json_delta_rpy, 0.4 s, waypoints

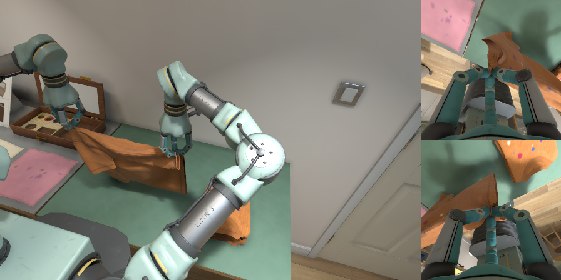R 449 -168 311, 1 0 -100, -87 -50 -1, 4, tips 0 -10 143, 8 4 143, -9 6 143. L 450 195 311, 0 0 -100, 87 -50 0, 0, tips 0 9 143, 6 -6 143, -5 -5 142. Base. Camera -70 -363 819, 76 13 -63, 25 -96 10

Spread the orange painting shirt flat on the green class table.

{"right": {"position": {"x": -50.7, "y": 5.8, "z": 32.7}, "rotation": {"roll": 0.0, "pitch": 0.4, "yaw": -0.4}, "grip": 0.07, "thumb": {"thumb_x": 0.0, "thumb_y": 16.5, "thumb_z": -10.1}, "index": {"index_x": -21.6, "index_y": -12.0, "index_z": -16.1}, "middle": {"middle_x": 22.6, "middle_y": -14.1, "middle_z": -17.2}}, "left": {"position": {"x": -50.1, "y": 5.9, "z": 33.6}, "rotation": {"roll": 0.1, "pitch": 0.1, "yaw": -0.5}, "grip": 0.09, "thumb": {"thumb_x": 0.0, "thumb_y": -17.9, "thumb_z": -11.0}, "index": {"index_x": -20.9, "index_y": 14.3, "index_z": -17.3}, "middle": {"middle_x": 19.9, "middle_y": 13.8, "middle_z": -17.0}}, "base": {"forward": -0.1, "left": 0.3, "turn_left": 0.0}}
